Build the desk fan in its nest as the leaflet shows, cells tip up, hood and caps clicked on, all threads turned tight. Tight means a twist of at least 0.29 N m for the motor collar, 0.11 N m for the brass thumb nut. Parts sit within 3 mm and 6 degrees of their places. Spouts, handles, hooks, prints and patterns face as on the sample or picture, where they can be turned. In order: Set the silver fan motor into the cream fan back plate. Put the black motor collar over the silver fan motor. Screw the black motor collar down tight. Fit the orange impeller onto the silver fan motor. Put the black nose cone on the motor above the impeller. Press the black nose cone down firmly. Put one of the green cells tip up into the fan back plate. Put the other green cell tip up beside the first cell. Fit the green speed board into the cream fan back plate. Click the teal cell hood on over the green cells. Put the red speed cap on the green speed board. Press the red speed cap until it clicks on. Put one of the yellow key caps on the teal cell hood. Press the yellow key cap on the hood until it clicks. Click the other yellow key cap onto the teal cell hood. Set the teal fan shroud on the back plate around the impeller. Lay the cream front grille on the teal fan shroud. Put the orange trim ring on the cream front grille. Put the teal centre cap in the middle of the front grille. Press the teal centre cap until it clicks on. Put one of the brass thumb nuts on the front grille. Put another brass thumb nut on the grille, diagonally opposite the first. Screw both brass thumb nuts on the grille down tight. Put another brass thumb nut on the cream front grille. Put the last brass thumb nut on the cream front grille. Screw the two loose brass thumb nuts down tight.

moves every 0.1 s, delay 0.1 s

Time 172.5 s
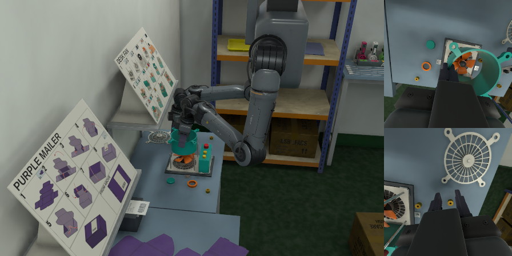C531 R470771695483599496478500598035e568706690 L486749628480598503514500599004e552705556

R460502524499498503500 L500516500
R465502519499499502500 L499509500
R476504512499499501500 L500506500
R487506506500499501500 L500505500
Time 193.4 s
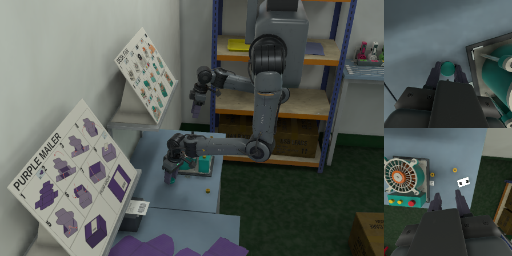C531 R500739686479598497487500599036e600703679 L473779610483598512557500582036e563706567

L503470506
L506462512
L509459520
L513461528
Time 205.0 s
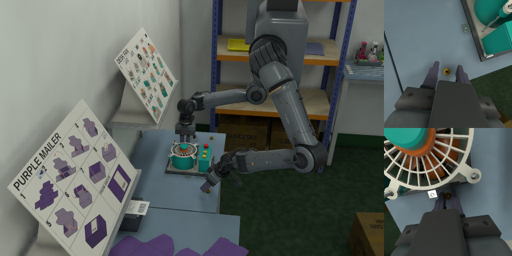C531 R488775667494598479402498521017e576706682 L513776593456585530557500582043e594686521

R511469498502515503500
R517465497502515502500
R521461493502515500500
R523463485500514498500
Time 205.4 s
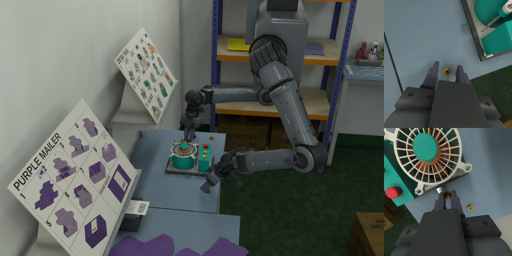C531 R495759666486598485410494543017e590705676 L513776593456585530557500582043e594686521

R523470476498513497500
R519482475497510497500
R513497482497506497500
R507506490498503498500
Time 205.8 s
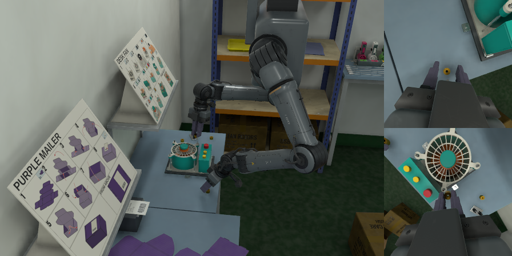C531 R504751656488598483417499556017e597703671 L513776593456585530557500582043e594686521

R502508495
R500507499
R500505500
R500504500
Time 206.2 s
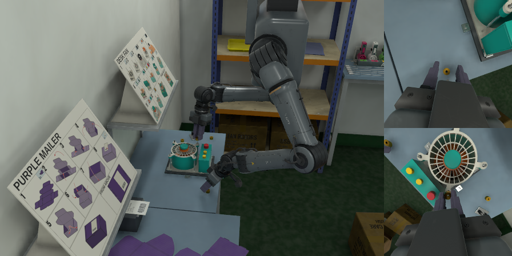C531 R504754655488598483418500557017e598703674 L513776593456585530557500582043e594686521

R500502500
hold
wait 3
R500501499 L500502500500500500493
R500502498500500499500 L500504499
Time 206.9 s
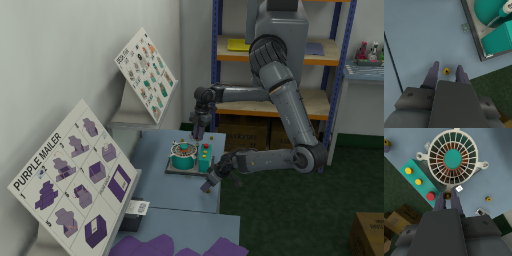C531 R504755655488598483418500557017e598703674 L513776593456585530557500582043e594686521

R500503499 L500507499
R500504500 L500508500
R500506501 L500506501500500499493
R500506501 L500503500
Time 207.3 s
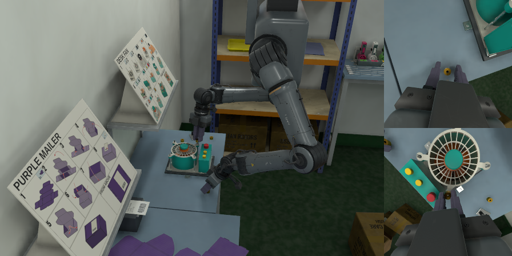C531 R504756655489598483418501557017e597703675 L513779593456585531557500582030e593687522

R500505500 L499501499
R500505499
hold
R500502500
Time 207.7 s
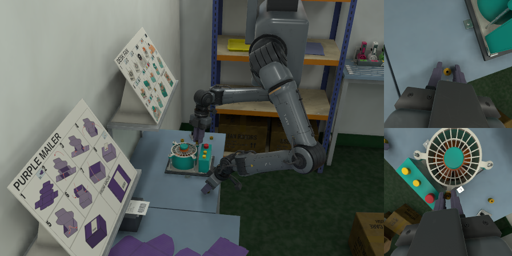C531 R504758655489598483418501557017e597704677 L513780593457585530557500582030e593687522

L500500500500500500497
L500500500500500500497
hold
hold
